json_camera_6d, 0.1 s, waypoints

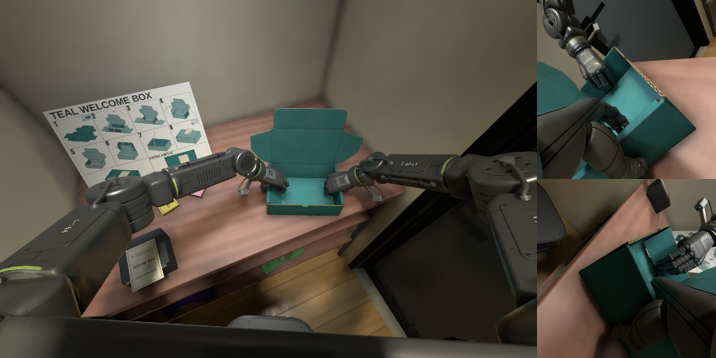R 224 45 792, 7 29 96, -99 14 3, 2, tips 14 27 104, 18 42 104, 2 41 104, -10 40 101, -22 39 91. L 17 40 772, 0 47 88, -100 5 -3, 41, tips 15 -13 104, 18 -65 105, 3 -67 105, -11 -65 102, -23 -66 92. Base. Head 3 54. Camera 1505, 0 -58 -81
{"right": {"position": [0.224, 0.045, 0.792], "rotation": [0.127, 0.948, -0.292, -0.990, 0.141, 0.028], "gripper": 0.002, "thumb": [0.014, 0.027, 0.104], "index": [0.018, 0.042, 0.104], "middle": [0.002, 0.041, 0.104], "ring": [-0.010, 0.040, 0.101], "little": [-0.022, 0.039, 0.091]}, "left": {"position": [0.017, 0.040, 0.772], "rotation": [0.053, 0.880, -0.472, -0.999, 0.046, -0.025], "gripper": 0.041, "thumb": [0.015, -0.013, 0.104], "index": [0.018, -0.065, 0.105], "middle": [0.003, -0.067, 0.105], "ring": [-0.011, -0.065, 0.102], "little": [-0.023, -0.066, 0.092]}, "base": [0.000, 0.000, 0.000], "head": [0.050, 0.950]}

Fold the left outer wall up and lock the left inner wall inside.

{"right": {"position": [0.224, 0.050, 0.801], "rotation": [0.135, 0.947, -0.292, -0.988, 0.150, 0.027], "gripper": 0.000, "thumb": [0.019, 0.068, 0.078], "index": [0.015, 0.022, 0.093], "middle": [0.005, 0.031, 0.098], "ring": [-0.009, 0.037, 0.099], "little": [-0.022, 0.039, 0.091]}, "left": {"position": [0.017, 0.041, 0.785], "rotation": [0.015, 0.888, -0.460, -0.999, -0.008, -0.048], "gripper": 0.022, "thumb": [0.013, -0.023, 0.103], "index": [0.018, -0.062, 0.105], "middle": [0.003, -0.063, 0.105], "ring": [-0.011, -0.062, 0.102], "little": [-0.023, -0.063, 0.092]}, "base": [0.000, 0.000, -0.001], "head": [0.050, 0.950]}
